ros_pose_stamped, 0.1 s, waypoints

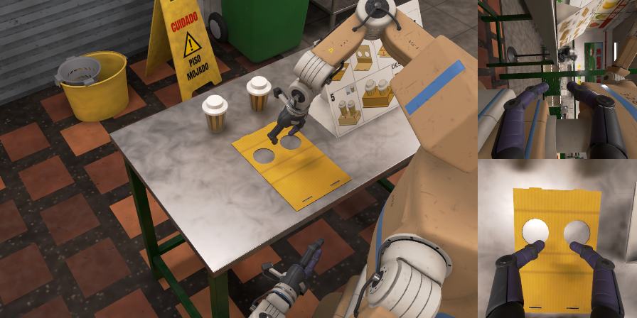R 458 -236 69, 27 -15 -95, -48 -87 0, 41, tips 0 -29 146, 0 28 147. L 240 31 -1, -16 -99 0, 0 0 100, 30, tips 0 24 146, 0 -22 146. Base. Camera 71 785 1126, 32 -61 -73, -89 -45 -1
right_pose: {position: {x: 0.4577, y: -0.2357, z: 0.0693}, orientation: {x: 0.957, y: -0.248, z: 0.149, w: 0.038}}
right_gripper: {position: 0.0409}
right_thumb: {thumb_x: 0.0000, thumb_y: -0.0291, thumb_z: 0.1460}
right_index: {index_x: 0.0000, index_y: 0.0284, index_z: 0.1466}
left_pose: {position: {x: 0.2405, y: 0.0307, z: -0.0006}, orientation: {x: 0.705, y: -0.058, z: -0.056, w: 0.705}}
left_gripper: {position: 0.0296}
left_thumb: {thumb_x: 0.0000, thumb_y: 0.0237, thumb_z: 0.1462}
left_index: {index_x: 0.0000, index_y: -0.0224, index_z: 0.1465}
base: {forward: 0.0000, left: 0.0000, turn_left: 0.000}

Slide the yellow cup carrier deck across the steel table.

right_pose: {position: {x: 0.4618, y: -0.2367, z: 0.0567}, orientation: {x: 0.957, y: -0.247, z: 0.149, w: 0.038}}
right_gripper: {position: 0.0420}
right_thumb: {thumb_x: 0.0000, thumb_y: -0.0299, thumb_z: 0.1460}
right_index: {index_x: 0.0000, index_y: 0.0288, index_z: 0.1467}
left_pose: {position: {x: 0.2408, y: 0.0306, z: -0.0005}, orientation: {x: 0.707, y: -0.053, z: -0.051, w: 0.703}}
left_gripper: {position: 0.0292}
left_thumb: {thumb_x: 0.0000, thumb_y: 0.0238, thumb_z: 0.1456}
left_index: {index_x: 0.0000, index_y: -0.0228, index_z: 0.1465}
